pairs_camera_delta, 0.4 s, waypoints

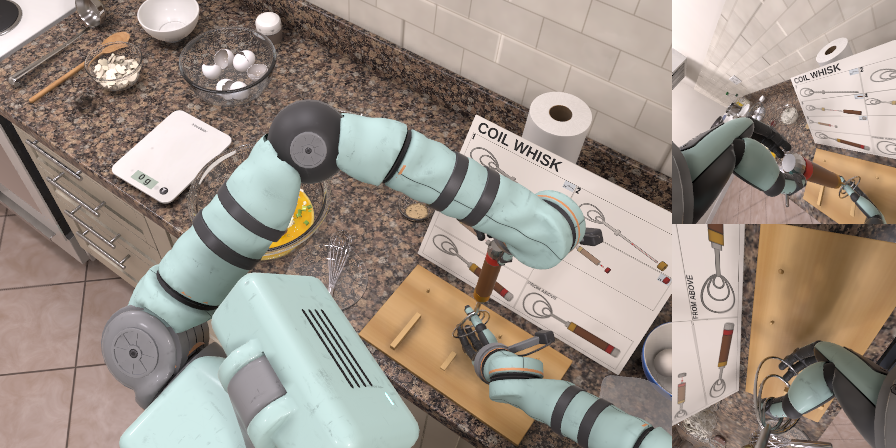R 225 166 1244, -31 -70 65, 6 67 74, 41, tips 15 14 105, 19 72 106, 4 64 107. L 226 30 1035, 3 58 81, 31 77 -56, 34, tips 13 -16 104, 18 -62 105, 3 -62 105. Base. Camera 1197, -2 -58 -81

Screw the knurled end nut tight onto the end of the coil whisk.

R: position x=+1 y=+0 z=-1 grip=-15 thumb thumb_x=+0 thumb_y=+16 thumb_z=-2 index index_x=-1 index_y=-11 index_z=+0 middle middle_x=+1 middle_y=-9 middle_z=-2 | L: position x=+6 y=+5 z=-4 rotation rx=+0.1 ry=+0.0 rz=+0.1 grip=-17 thumb thumb_x=+0 thumb_y=-6 thumb_z=+0 index index_x=+0 index_y=+8 index_z=+0 middle middle_x=+0 middle_y=+7 middle_z=+0 | base forward=+0 left=+0 turn_left=+0.0
